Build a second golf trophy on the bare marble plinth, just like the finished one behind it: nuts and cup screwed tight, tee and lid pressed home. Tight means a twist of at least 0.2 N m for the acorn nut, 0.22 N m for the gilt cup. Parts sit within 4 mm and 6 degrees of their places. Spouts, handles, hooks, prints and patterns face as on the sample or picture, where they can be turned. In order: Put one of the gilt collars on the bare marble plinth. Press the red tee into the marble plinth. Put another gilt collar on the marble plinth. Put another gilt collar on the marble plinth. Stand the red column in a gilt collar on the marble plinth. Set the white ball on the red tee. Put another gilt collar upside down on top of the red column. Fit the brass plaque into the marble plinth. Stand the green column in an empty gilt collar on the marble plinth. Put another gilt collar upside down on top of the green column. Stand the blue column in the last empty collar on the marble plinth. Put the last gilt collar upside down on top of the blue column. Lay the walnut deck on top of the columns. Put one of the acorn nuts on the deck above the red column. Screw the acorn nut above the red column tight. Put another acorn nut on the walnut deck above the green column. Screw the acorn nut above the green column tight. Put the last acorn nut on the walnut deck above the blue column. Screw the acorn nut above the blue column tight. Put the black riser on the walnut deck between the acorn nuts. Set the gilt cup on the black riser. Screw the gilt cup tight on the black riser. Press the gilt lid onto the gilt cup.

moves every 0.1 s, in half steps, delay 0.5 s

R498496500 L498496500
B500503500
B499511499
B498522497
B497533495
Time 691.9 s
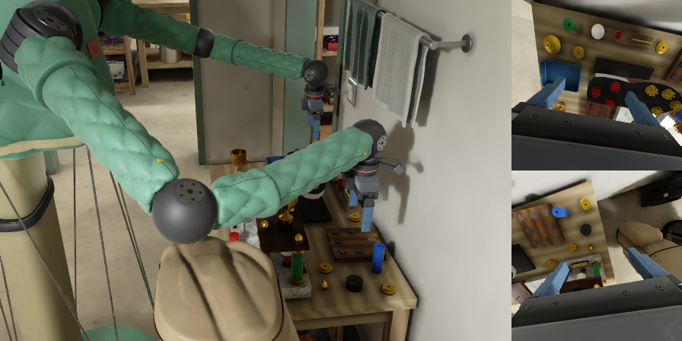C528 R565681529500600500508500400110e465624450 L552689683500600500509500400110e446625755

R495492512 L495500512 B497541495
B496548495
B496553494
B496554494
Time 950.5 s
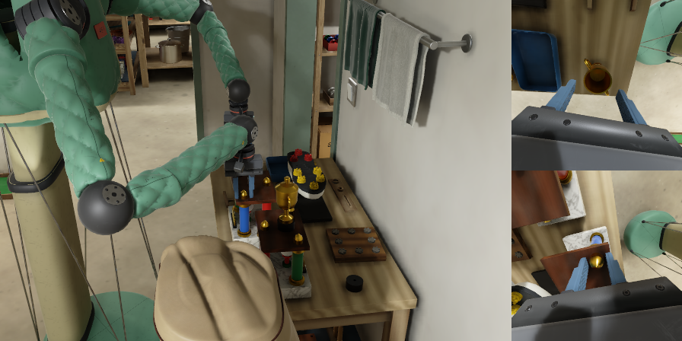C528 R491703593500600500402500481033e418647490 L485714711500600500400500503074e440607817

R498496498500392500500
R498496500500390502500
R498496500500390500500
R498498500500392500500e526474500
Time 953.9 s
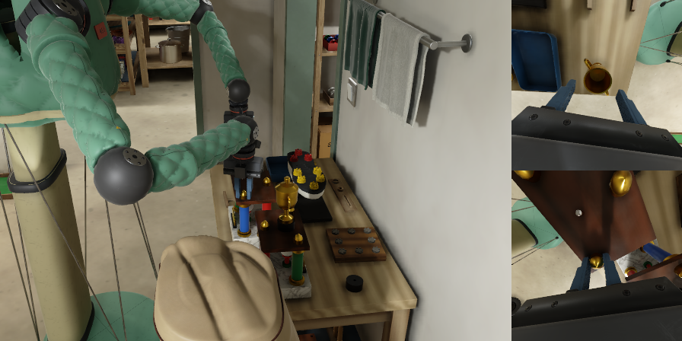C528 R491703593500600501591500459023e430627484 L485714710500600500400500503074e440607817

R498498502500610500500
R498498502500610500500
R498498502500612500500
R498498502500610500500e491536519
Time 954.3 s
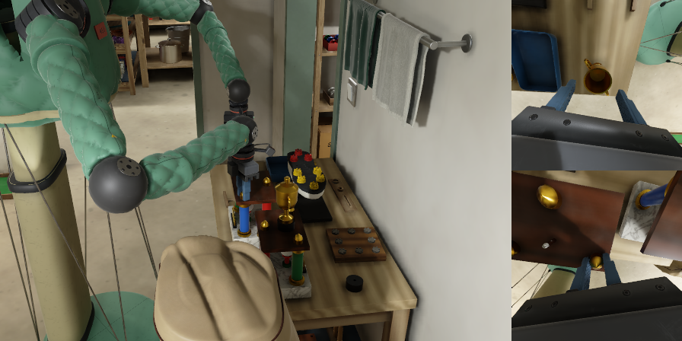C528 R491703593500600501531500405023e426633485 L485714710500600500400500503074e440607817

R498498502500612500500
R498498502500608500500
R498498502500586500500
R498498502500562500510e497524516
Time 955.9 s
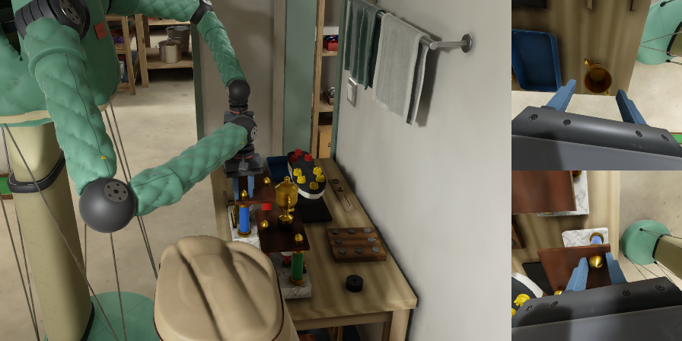C528 R491703593501600500412500453033e421643488 L485714711500600500400500503074e440607817

R498496500500388502500e528470498
R498496500500388500500
R498498500500388500500
R498498500500390500500
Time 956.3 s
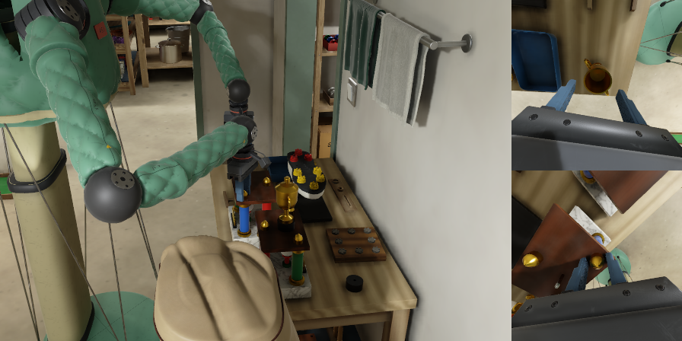C528 R491704593501600500475500403033e425635486 L485714711500600500400500503074e440607817

R498496498500390500500
R500496500500392500500e524474501
R498498500500410500500
R498498500500434500467
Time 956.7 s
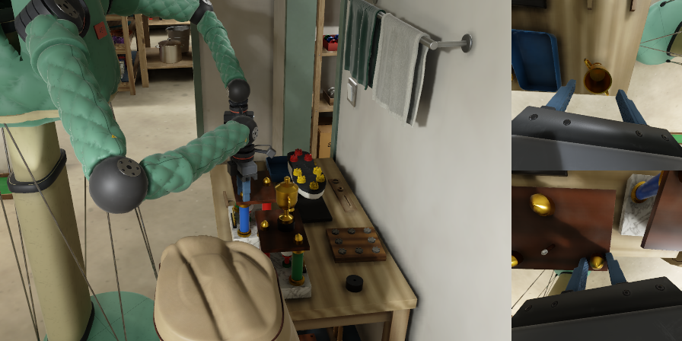C528 R491703593500600500556500417033e429629485 L485714710500600500400500503074e440607817

R498498502500466500500
R498496502
hold
hold
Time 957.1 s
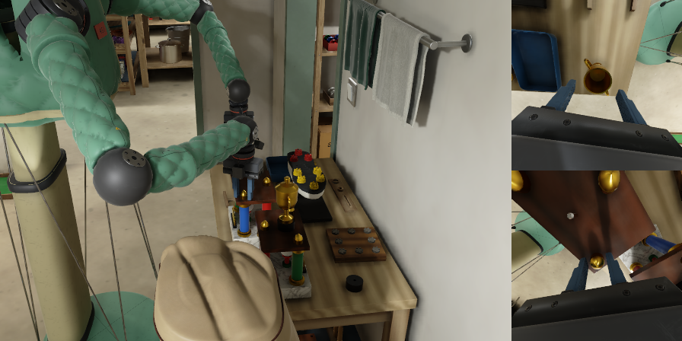C528 R491703593500600500597500474033e431625484 L485714710500600500400500503074e440607817

hold
R496496502500544500500
R496496502500586500500
R496496502500602500500
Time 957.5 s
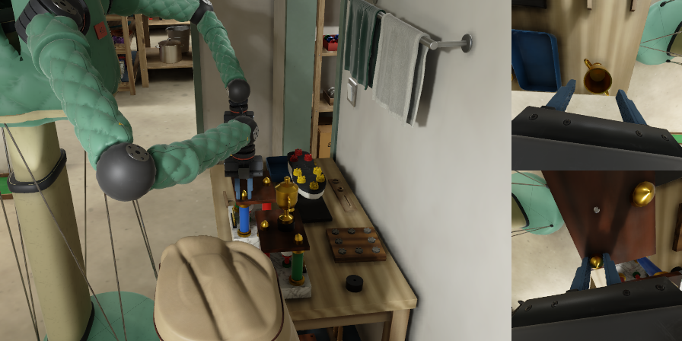C528 R491704593500600500600500505024e433623484 L485714710500600500400500503074e440607817

R496496502500602500500e494524508
R496496502500606500500
R498496502500606500500
R498496502500604500500
R498496502500604500500
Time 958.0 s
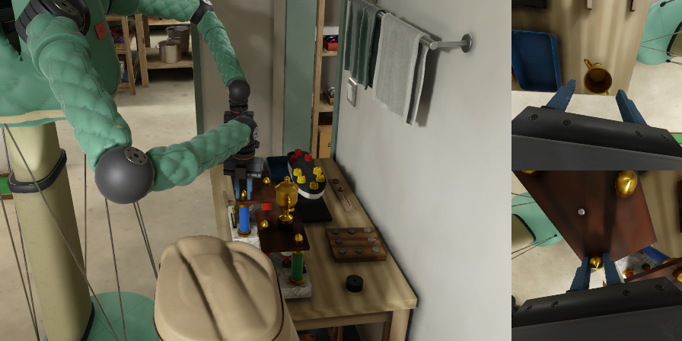C528 R491704593500600500594500466024e430626484 L485714710500600500400500503074e440607817

R498496502500602500500e493528512
R498496502500600500500
R498496502500604500500
R498496502500596500500
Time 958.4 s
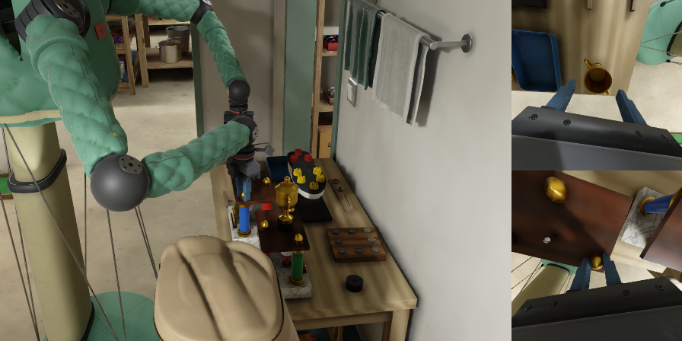C528 R491704593500600500542500409024e427632485 L485714710500600500400500503074e440607817

R498496502500572500500
R498496502500542500500
R498496502500530500500e507510510
R498496502500528500500
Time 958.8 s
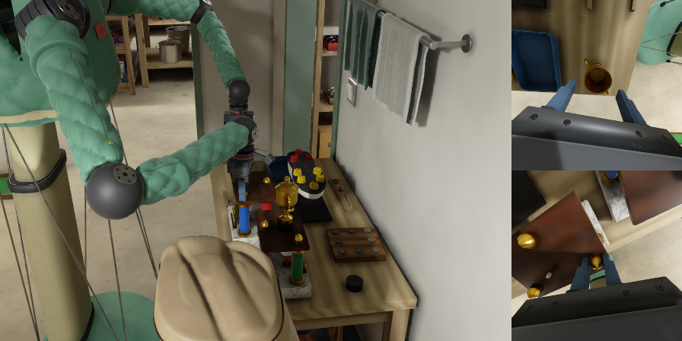C528 R491704593500600500468500405024e423638487 L485714710500600500400500503074e440607817

R498496502500528500500
R498496502500528500500
R498496502500522500500
R498496502500514500500
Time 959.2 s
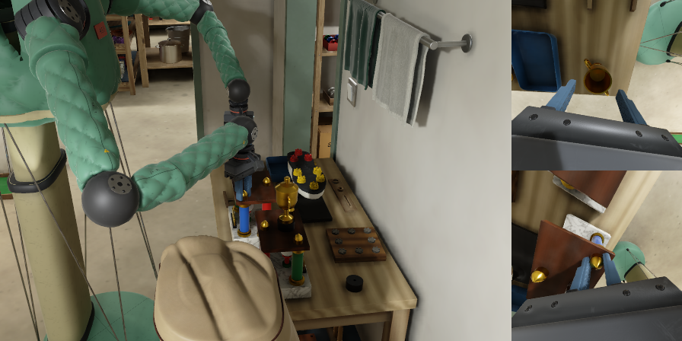C528 R491704593500600500428500430024e422641488 L485714710500600500400500503074e440607817

R498496502500510500500
R498498500500496500500
hold
hold
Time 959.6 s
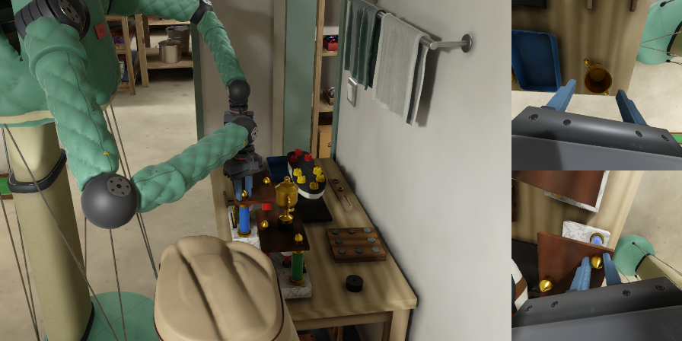C528 R491704593500600500416500446024e421643488 L485714710500600500400500503074e440607817

hold
hold
R498498502500514500500
R498498502500526500500
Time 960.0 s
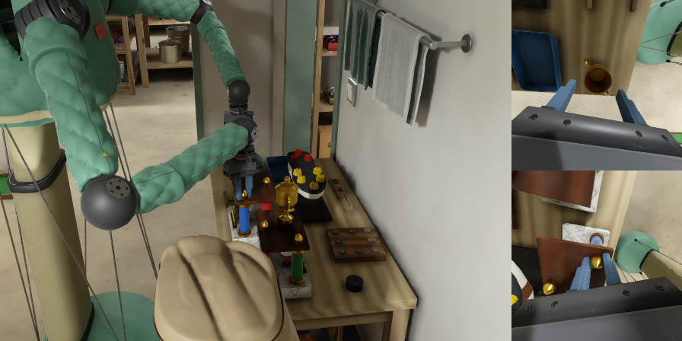C528 R491704593500600500414500449024e421643489 L485714710500600500400500503074e440607817

R498498500500520500500
R498498500500510500510
hold
hold
hold
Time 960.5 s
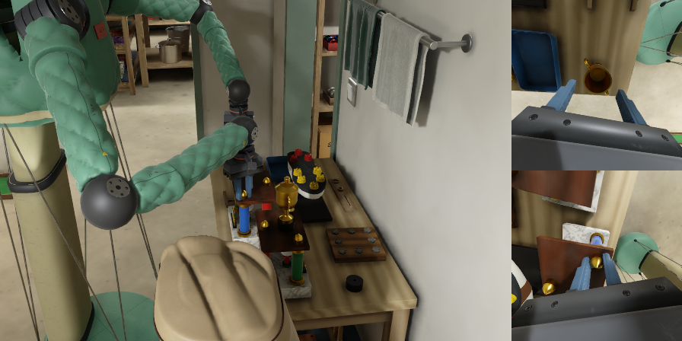C528 R491704593500600500412500453023e420644489 L485714710500600500400500503074e440607817

R498496500
hold
hold
hold
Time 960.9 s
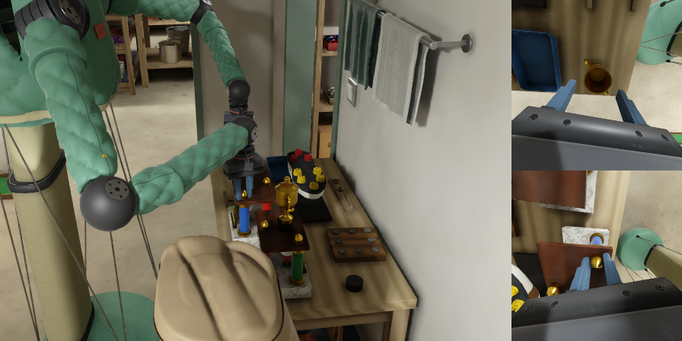C528 R491704593500600500409500458033e420644489 L485714711500600500400500503074e440607817

R496476500
R498454500500498500529
R510440499500490500500
R522438501500480500500
R546438499500464500500
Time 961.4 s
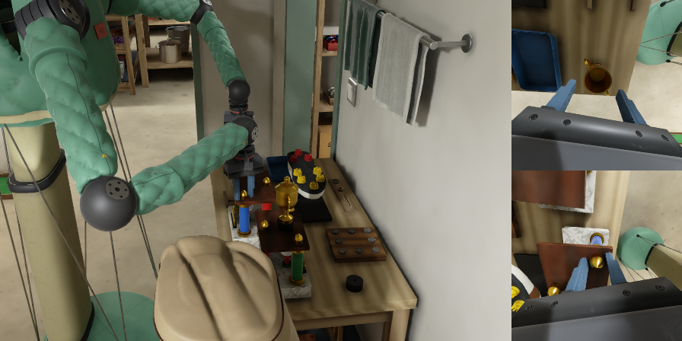C528 R491704593500600500409500459033e420645489 L485714711500600500400500503074e440607817

R568444496500452500500e557470517
R582452493500442500500
R583464489500436500500
R579474483500434500500
